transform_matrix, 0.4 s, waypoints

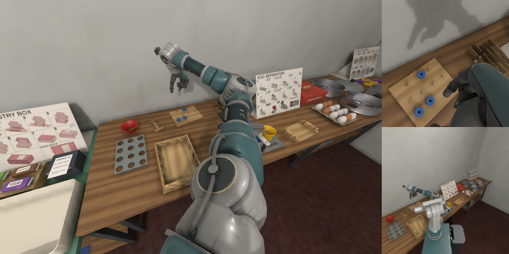R 443 -646 258, 24 16 -96, -26 -94 -22, 28, tips 15 17 125, 15 77 125, 6 43 74, -10 40 66, -21 39 59. Base. Head -65 45. Camera 86 -81 625, 30 -64 -71, -91 -42 0
matrix: 0.934 -0.265 0.239 0.443 -0.307 -0.939 0.158 -0.646 0.183 -0.221 -0.958 0.258; gripper: 0.028; thumb: 0.015 0.017 0.125; index: 0.015 0.077 0.125; middle: 0.006 0.043 0.074; ring: -0.010 0.040 0.066; little: -0.021 0.039 0.059
base: 0.000 0.000 0.000
head: -1.135 0.786

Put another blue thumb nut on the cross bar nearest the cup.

matrix: 0.754 -0.591 0.286 0.471 -0.633 -0.771 0.075 -0.651 0.176 -0.237 -0.955 0.247
